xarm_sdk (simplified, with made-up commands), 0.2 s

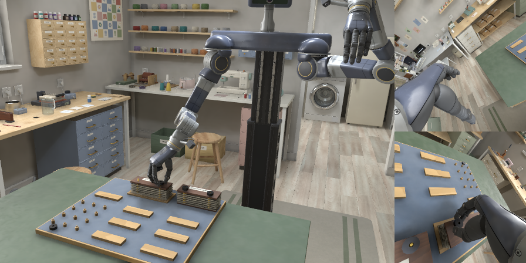R 523 -273 916, 0 0 -100, 71 -71 0, 16, tips 15 31 125, 24 60 126, 7 63 125, -10 43 55, -22 41 51. L 443 324 1412, 0 0 -100, -100 0 0, 96, tips 15 12 123, 21 -106 124, 4 -106 125, -13 -107 122, -28 -104 102. Base. Camera 1597 274 1482, -90 -34 -29, -36 93 3
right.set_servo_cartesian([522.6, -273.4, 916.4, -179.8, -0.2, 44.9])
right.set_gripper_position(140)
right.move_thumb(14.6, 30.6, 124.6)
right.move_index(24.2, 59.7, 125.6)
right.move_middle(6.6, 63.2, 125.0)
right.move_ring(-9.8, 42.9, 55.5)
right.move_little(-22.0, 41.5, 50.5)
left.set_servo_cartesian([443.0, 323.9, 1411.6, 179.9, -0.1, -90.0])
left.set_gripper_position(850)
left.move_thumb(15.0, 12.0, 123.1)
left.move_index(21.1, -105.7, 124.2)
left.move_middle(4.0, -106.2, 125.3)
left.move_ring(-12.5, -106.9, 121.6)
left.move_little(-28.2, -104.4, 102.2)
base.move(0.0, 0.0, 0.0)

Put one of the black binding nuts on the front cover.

right.set_servo_cartesian([523.4, -273.9, 916.2, -179.9, 0.0, 21.1])
right.set_gripper_position(5)
right.move_thumb(16.5, 43.7, 121.2)
right.move_index(23.1, 54.3, 123.6)
right.move_middle(6.1, 55.2, 122.0)
right.move_ring(-10.7, 42.6, 55.6)
right.move_little(-21.5, 41.2, 50.9)
left.set_servo_cartesian([443.0, 323.7, 1411.8, 179.9, -0.1, -90.0])
